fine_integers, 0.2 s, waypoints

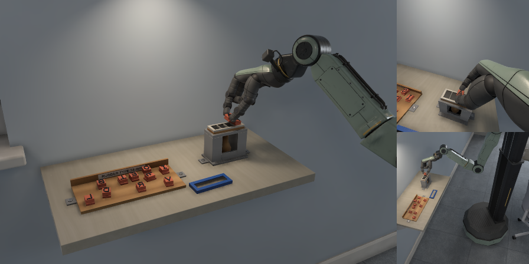R 641 -125 132, 33 34 -88, 81 -59 7, 5, tips 21 39 149, 21 73 151, 9 52 81, -13 50 71. Base. Camera 252 764 511, 44 -80 -41, -87 -49 1
64108,-12544,13163,-25720,-13406,-6916,533,2064,3850,14927,2134,7342,15053,855,5244,8073,-1316,4960,7141,0,0,0

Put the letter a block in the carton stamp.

64125,-12529,13102,-25739,-13400,-6891,0,2146,4362,14820,2126,6816,14923,848,5287,8140,-1313,4912,7206,-21,0,2
